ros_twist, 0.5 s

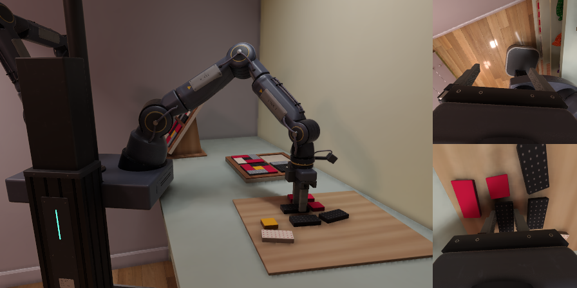R -38 -668 31, 0 0 -100, -97 -25 0, 38. L 340 286 314, 0 0 -100, 0 -100 0, 110. Base. Camera -914 -536 436, 96 13 -25, 13 -99 -1

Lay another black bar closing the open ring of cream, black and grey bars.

right_twist: {linear: {x: 0.101, y: -0.009, z: 0.097}, angular: {x: 0.00, y: 0.00, z: -0.36}}
right_gripper: {position: 0.032}
left_twist: {linear: {x: 0.000, y: 0.000, z: 0.000}, angular: {x: 0.00, y: 0.00, z: 0.00}}
left_gripper: {position: 0.110}
cmd_vel: {linear: {x: 0.000, y: 0.000}, angular: {z: 0.000}}
